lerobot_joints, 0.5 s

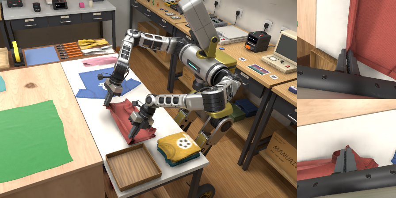R joints 103 25 -106 87 -99 67 -119, 572 -93 946, 41 3 -91, 7 -100 0, 3. L joints 110 34 -124 106 -113 55 -9, 533 144 899, 51 -1 -86, -86 1 -51, 4. Torso joints 368. Base. Camera 905 961 1767, -39 -71 -58, -89 45 5
{"right_j1.pos": 103.2, "right_j2.pos": 25.4, "right_j3.pos": -106.1, "right_j4.pos": 87.0, "right_j5.pos": -99.0, "right_j6.pos": 67.2, "right_j7.pos": -118.8, "right_grip.pos": 2, "left_j1.pos": 110.1, "left_j2.pos": 33.9, "left_j3.pos": -124.0, "left_j4.pos": 105.8, "left_j5.pos": -113.0, "left_j6.pos": 54.6, "left_j7.pos": -8.8, "left_grip.pos": 4, "t1.pos": 367.7, "forward.pos": 0.0, "left.pos": 0.0, "turn_left.pos": 0.0}

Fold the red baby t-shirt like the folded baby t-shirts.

{"right_j1.pos": 104.9, "right_j2.pos": 27.1, "right_j3.pos": -105.5, "right_j4.pos": 93.4, "right_j5.pos": -96.4, "right_j6.pos": 71.7, "right_j7.pos": -113.3, "right_grip.pos": 0, "left_j1.pos": 110.4, "left_j2.pos": 35.0, "left_j3.pos": -124.4, "left_j4.pos": 109.2, "left_j5.pos": -117.8, "left_j6.pos": 55.4, "left_j7.pos": -4.7, "left_grip.pos": 5, "t1.pos": 367.7, "forward.pos": 0.0, "left.pos": 0.0, "turn_left.pos": 0.0}
